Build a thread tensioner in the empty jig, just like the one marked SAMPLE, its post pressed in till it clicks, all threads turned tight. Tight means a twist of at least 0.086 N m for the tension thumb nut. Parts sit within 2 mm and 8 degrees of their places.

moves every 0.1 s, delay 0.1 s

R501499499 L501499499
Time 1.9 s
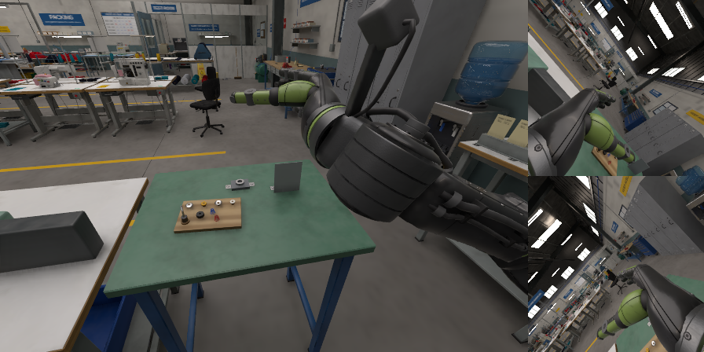C533 R500515337420498560559488580096t515488623i521606624m504606625r487607622l472604602e589556290 L404547301567493574574506433096t515512623i521394624m504394625r487393622l472396602e409626252

R501496499 L501496499
R501489499e499490500 L501489499e499490500
R501481499e499482500 L501481499e500482500
R501475499e499477500 L501476499e500477500
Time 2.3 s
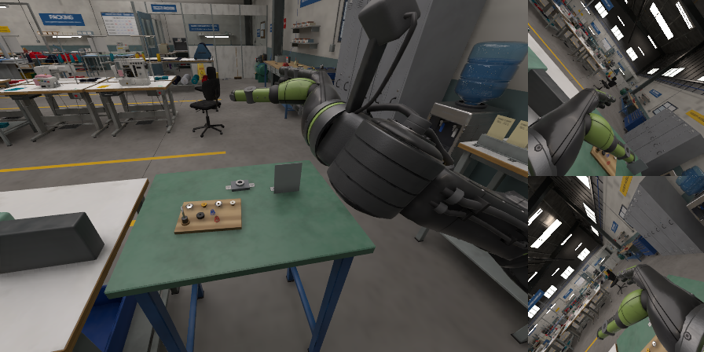C533 R500513337420498560559488580096t515488623i521606624m504606625r487607622l472604602e589556290 L404545301567493574574506433096t515512623i521394624m504394625r487393622l472396602e408625253

R502477499e499478500 L501476499e499478500
R501480499e500480500 L501480499e503480500
R501488499e500487500 L501488499e506488500
hold
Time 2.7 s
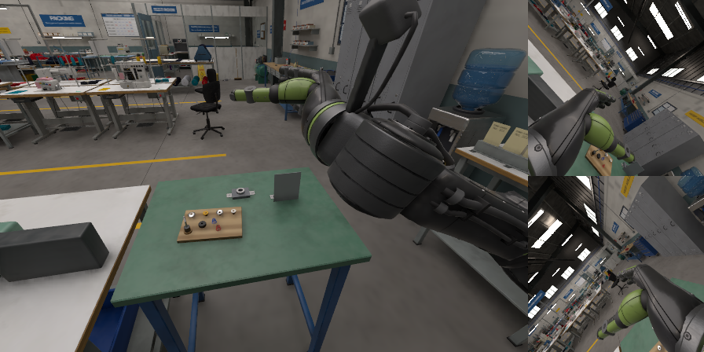C533 R498514336420498560559488580096t515488623i521606624m504606625r487607622l472604602e587556290 L402546300567493574574506433096t515512623i521394624m504394625r487393622l472396602e406626252

hold
L501498499
hold
hold
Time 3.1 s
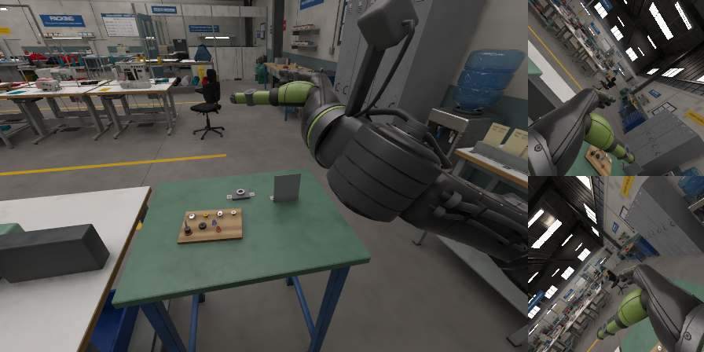C532 R502515338420498560560488579096t515488623i521606624m504606625r487607622l472604602e591556291 L406546303568493573573506432096t515512623i521394624m504394625r487393622l472396602e410626254

B503498504
B511492515
B523484531
B535477546
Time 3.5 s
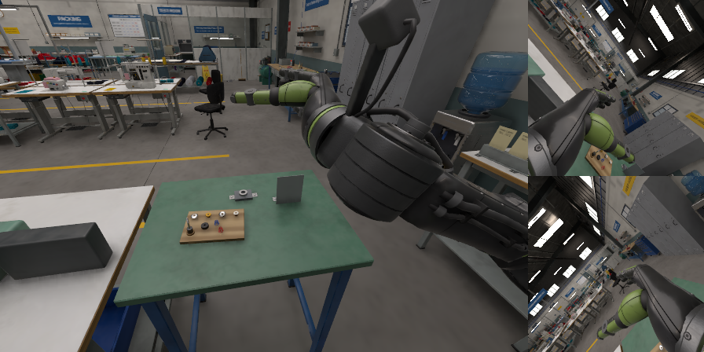C532 R501514338419498559559488580096t515488623i521606624m504606625r487607622l472604602e592556292 L406546303567493574574506433096t515512623i521394624m504394625r487393622l472396602e411626256

B544471557
B549468563
B551468565
B548470562
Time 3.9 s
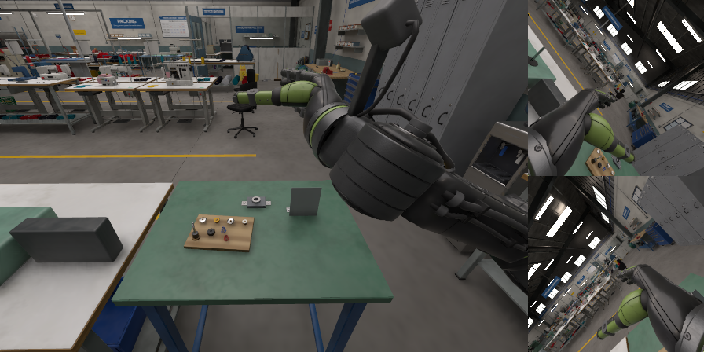C533 R502516337419498558558489581096t515488623i521606624m504606625r487607622l472604602e591558288 L407547299566494575575506435096t515512623i521394624m504394625r487393622l472396602e410627251

B541474555
B531480542
B520487527
hold
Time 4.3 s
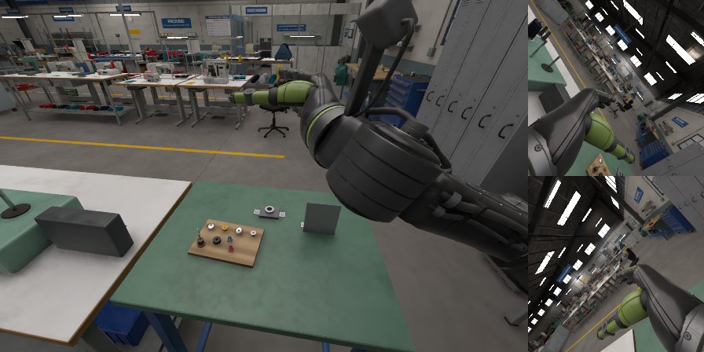C533 R498516336419498558558489580096t515488623i521606624m504606625r487607622l472604602e587556289 L403547299566494575575506434096t515512623i521394624m504394625r487393622l472396602e407626250

hold
hold
hold
hold
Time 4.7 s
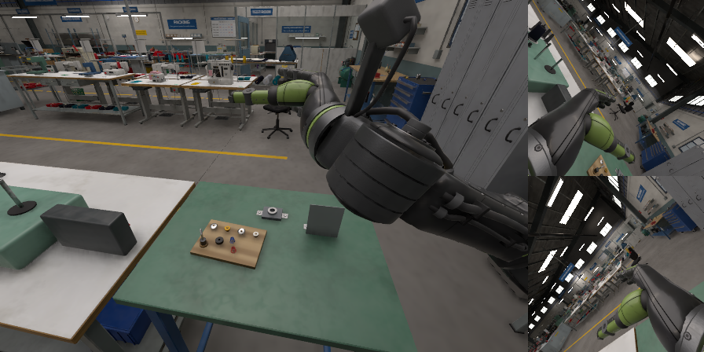C533 R498515335419498559559488580096t515488623i521606624m504606625r487607622l472604602e588556290 L403547299567493574574506433096t515512623i521394624m504394625r487393622l472396602e409626252

hold
hold
hold
hold
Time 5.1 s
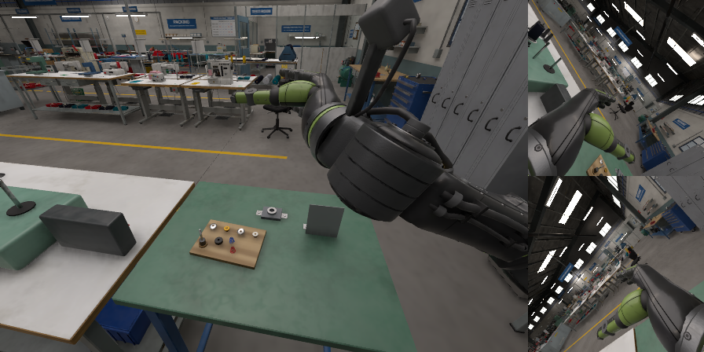C533 R499516336419498559559488580096t515488623i521606624m504606625r487607622l472604602e588557289 L404547300567494574574506433096t515512623i521394624m504394625r487393622l472396602e408626251

hold
Li499500500m500508500r500503501
Li497500500m500530494r500525500l501510505
Li495500500m501553474r501555484l504540505
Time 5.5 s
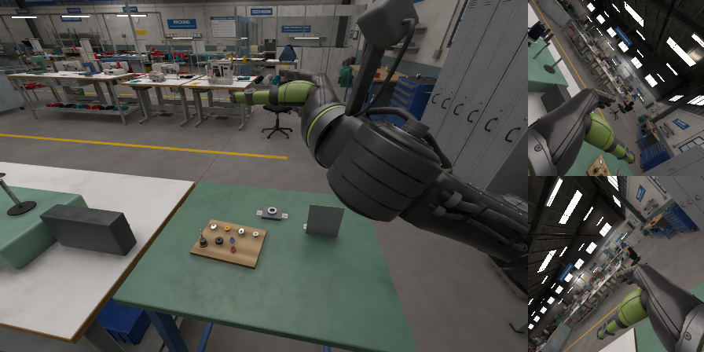C533 R499516336419498559559488580096t515488623i521606624m504606625r487607622l472604602e589557290 L403547300567493574574506433096t515512623i521394624m504399625r487396622l472396602e409626251

Li495500500m502550454r502558458l507562483
Lm502529458r502537446l506551456
Lm501509476r501512463l503523457
Lr501501485l500502474
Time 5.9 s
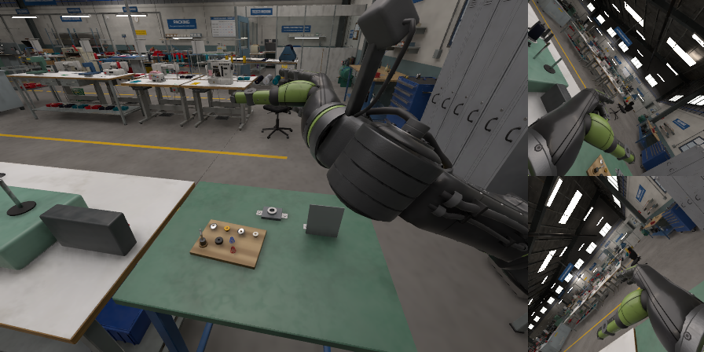C533 R499516336419498559559488580096t515488623i521606624m504606625r487607622l472604602e588557290 L403547300567493574574506433072t515512623i515395624m506456579r489460574l479462575e408626251

Lm500500498l500500494
Lm500500499r500500499l501500498
Lr500500499l501500498
R502499499 L503500501500501501500t500491502i500515502
R505499498500501500500 L506502505499502502500t500488502i500517502
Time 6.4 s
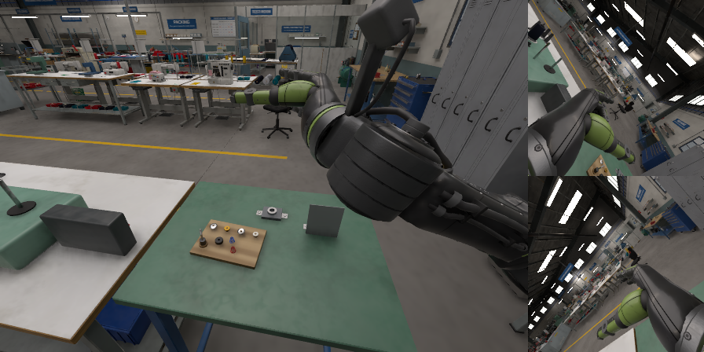C533 R499516336419498559559488580096t515488623i521606624m504606625r487607622l472604602e588557290 L403547300567494574574506433071t515512623i515395624m506456575r490460566l479462561e408626251

R508500498500502500500 L510506512498504504500t500487501i500515501
R512500497500503500500 L515511521496507507500t500490500i500511500
R517501496500504500500 L519516529494510510500t500491500i500510500
R521501495500504500500 L521520533493511511500t500490500i500511500
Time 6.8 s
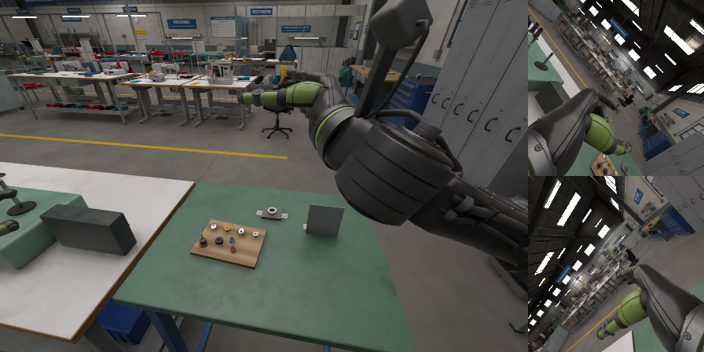C533 R503516335422498562562488578096t515488623i521606624m504606625r487607622l472604602e590557289 L408552307573502568568508427045t515496625i515416626m506456575r490460566l479461560e410627252

R525502495500505500500e515501492 L522522534493511512500t500490500i500511500
R528502495500507500500e517500491 L522524535493512512500t500491500i500507500
R531502494500507500500e519500489 L523525535493512512500t500491500i500506500
R533502493500508500500e520502488 L523526535493512512500t500491500i500504500
